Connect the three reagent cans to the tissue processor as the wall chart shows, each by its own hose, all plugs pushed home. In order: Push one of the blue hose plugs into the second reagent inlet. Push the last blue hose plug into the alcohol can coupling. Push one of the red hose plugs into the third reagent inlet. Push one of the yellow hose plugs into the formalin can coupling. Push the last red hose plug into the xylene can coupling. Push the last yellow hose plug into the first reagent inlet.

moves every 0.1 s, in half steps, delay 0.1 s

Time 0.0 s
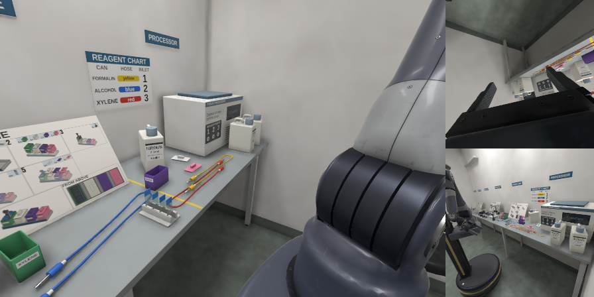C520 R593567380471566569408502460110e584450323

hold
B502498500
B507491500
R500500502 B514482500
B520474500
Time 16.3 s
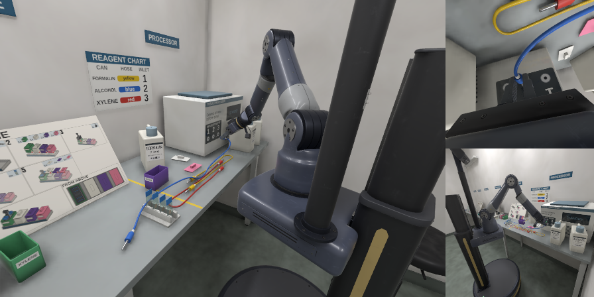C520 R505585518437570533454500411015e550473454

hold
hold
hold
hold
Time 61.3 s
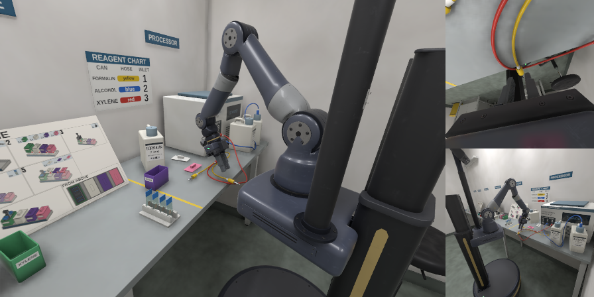C520 R512599445542586470550505586024e514474434

R526536486488498518500
R522534487491498512500
R517530488494500509500
R513524491
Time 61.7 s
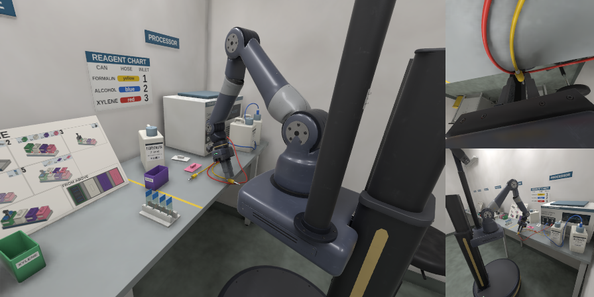C520 R517607442533587463548518586024e517477441

R510514492
R505508495
R500502498
hold
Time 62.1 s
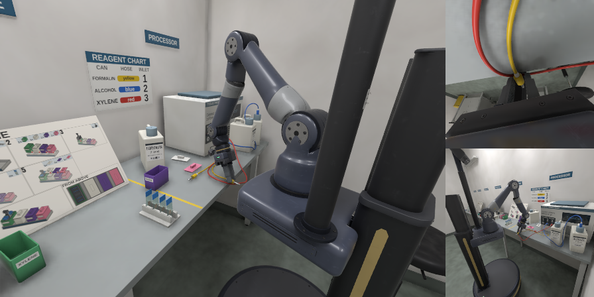C520 R518609441532587463548519586024e517478442

R500500500500500500476
hold
hold
hold
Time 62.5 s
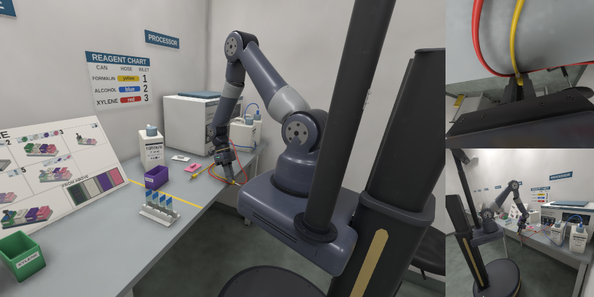C520 R518609441532587462548519586015e517479442

hold
R500498502
R500494502
R500488500
R502480499
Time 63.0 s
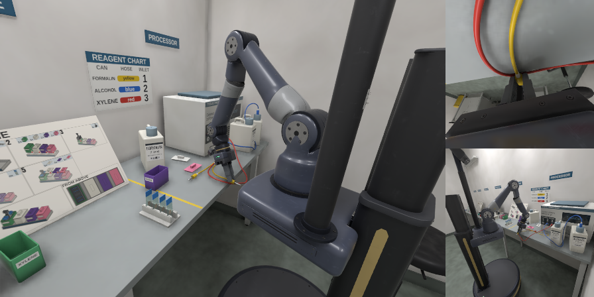C520 R518608441532587463548519586015e517477441

R502472499
R502470500
R502480499
R502492499
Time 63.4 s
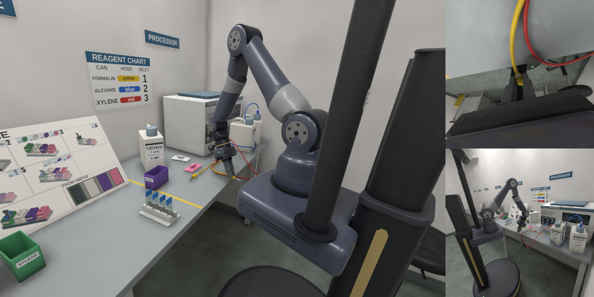C520 R518603441532587463548519586015e519473439

hold
hold
R498480500
R491460502504502501500
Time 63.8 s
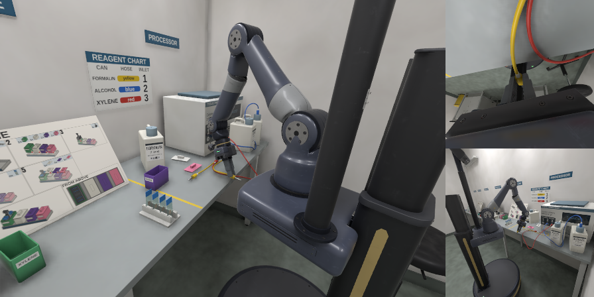C520 R518602441532587463548519586015e519473439

R474446506513506505500
R454442510520510509500
R439444512524514512500
R431450514525516514500
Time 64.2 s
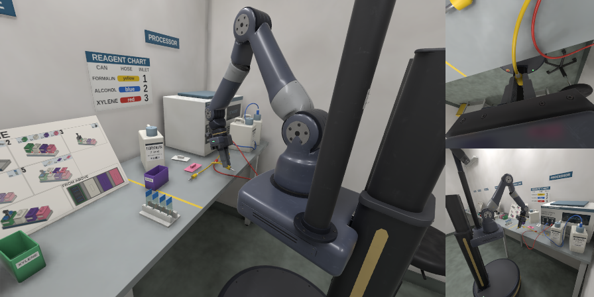C520 R509589443525593473553510584015e524463428

R428454516527516515500
R430456516529516515500
R430454516529516515500
R430454516529516515500
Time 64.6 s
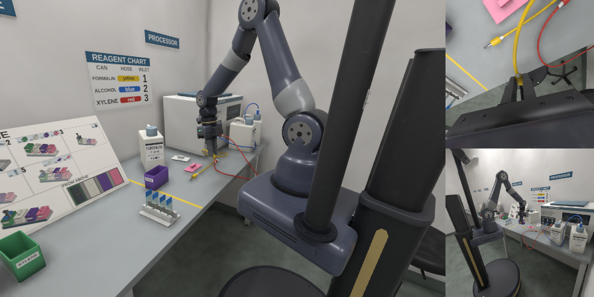C520 R493580447513599492563498578015e527457418

R428454518529516517500
R430454518527516517500
R430454518527516515500
R429452520529516517500
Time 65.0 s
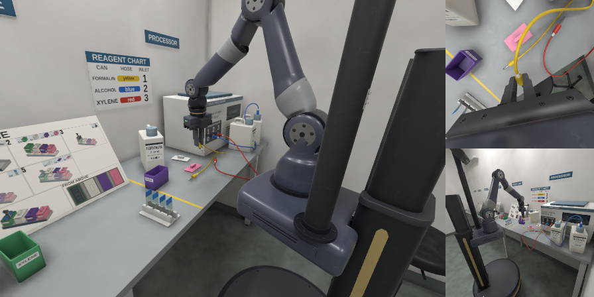C520 R477570451502599513573489568015e527454410

R430452518529516517500
R432450519526516519500
R432450519526516519500
R434450517526514519500
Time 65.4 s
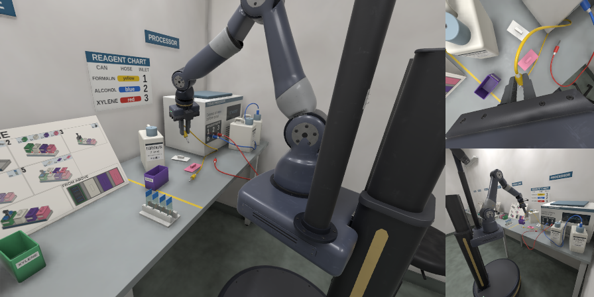C520 R462560456493594534582486556015e526453406

R435450515528514519500
R437450516528514521500
R439454514526514521500
R439456516526514521500
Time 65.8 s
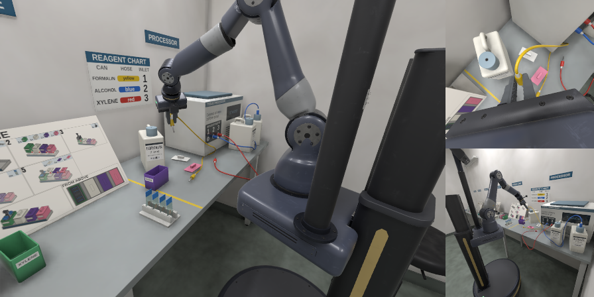C520 R447549460485583554589488544015e522455403

R440462517526514519500
R438466518528516519500
R439472516528514519500
R443480515526514519500
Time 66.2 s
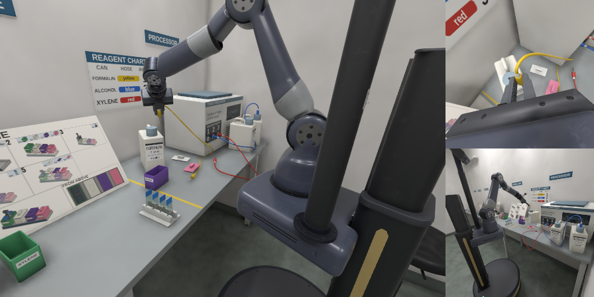C520 R434542464482567572595493531015e514459401

R456494512521510515500
R466506506516508512500
R483514504508504508500
R496518501
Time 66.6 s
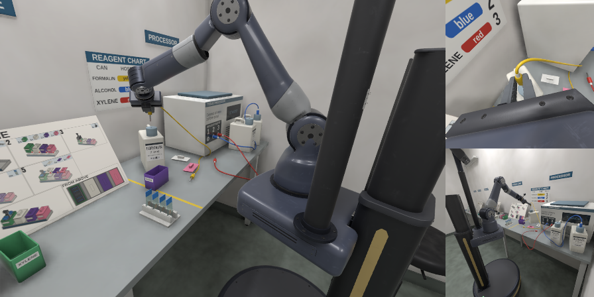C520 R425543466481556580597498524015e506465401

R504512501502500500500
hold
hold
hold
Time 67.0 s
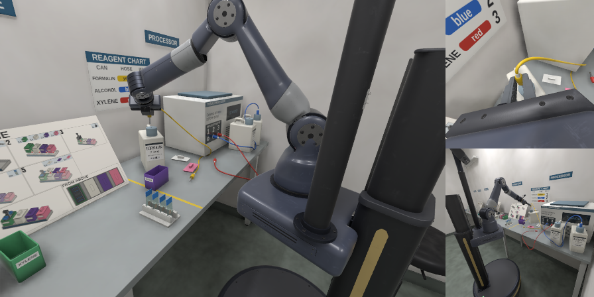C520 R425545466481556581597498524015e505466401

hold
hold
hold
hold
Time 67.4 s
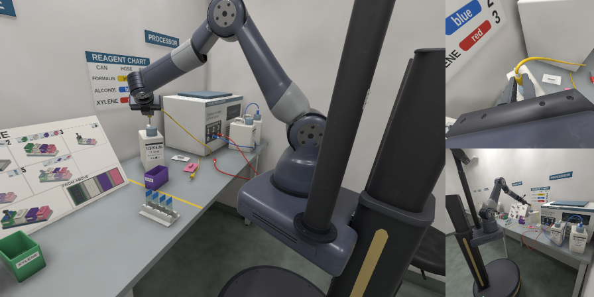C520 R425545466481556581597498524015e505466401

hold
hold
hold
R508504502502500500500
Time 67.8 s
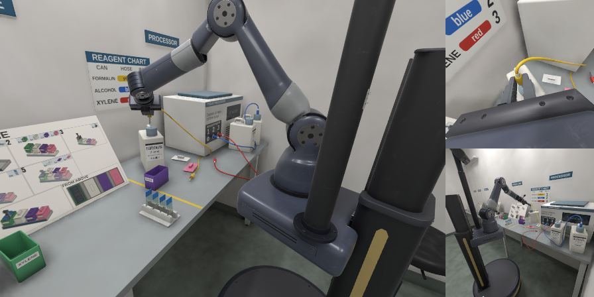C520 R425545466481556581597498524015e505466401

R509512504504500501500
R507514504
R505514503502500500500
R506512501
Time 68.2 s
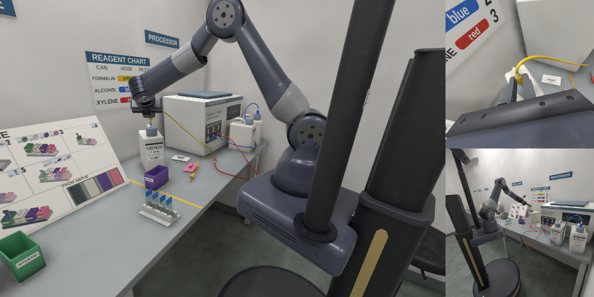C520 R426548467481554582597498524015e504467402

R504510501
R504508501
R502508500
R504508499
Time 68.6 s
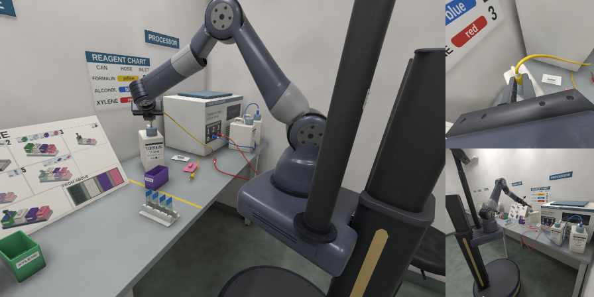C520 R427550467480553582597498524015e503468402

hold
hold
hold
R504508499
R504518501
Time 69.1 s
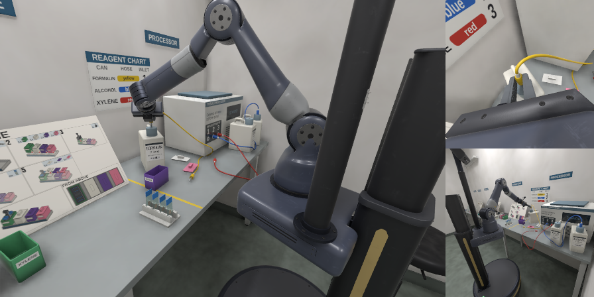C520 R426551467480554582597498525015e503468402

R504522501500500500500
R503528503
R503526503497500497500
R503528505493500496500
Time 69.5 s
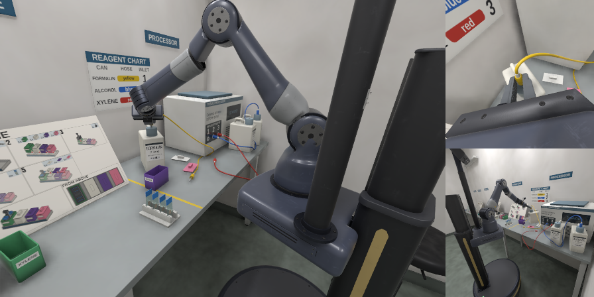C520 R426554467480552583597499525015e501470402

R503536505495500497500
R505532505500500500500
R505530505496500499500
R505532505491500496500
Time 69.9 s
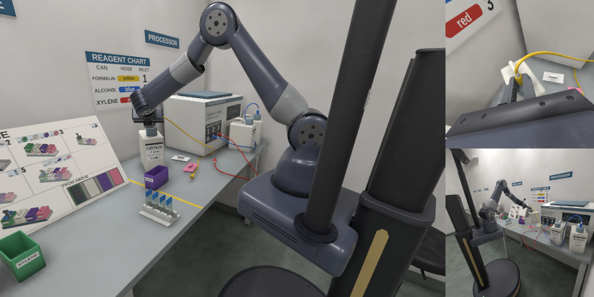C520 R426557467479552583597499525015e500471403

hold
R505530505493502496500
R505518503495502497500
R506504499
